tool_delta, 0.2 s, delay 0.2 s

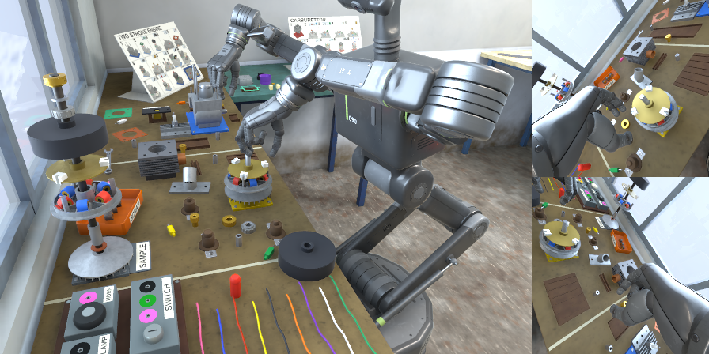R -110 350 1103, 0 100 -1, -63 0 -78, 11, tips 15 28 124, 15 65 125, 6 43 74, -10 40 66, -21 39 59. L -5 385 793, -1 100 1, 99 1 -16, 38, tips 15 -21 125, 24 -74 126, 6 -73 126, -10 -40 65, -22 -39 59. Base. Camera 555, 1 50 87, 100 -1 0

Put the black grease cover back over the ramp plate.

R500500500500500500501t500500500i500500500m500500500r500500500l500500500 L416566511499499496500t500500500i500500500m500500500r500500500l500500500
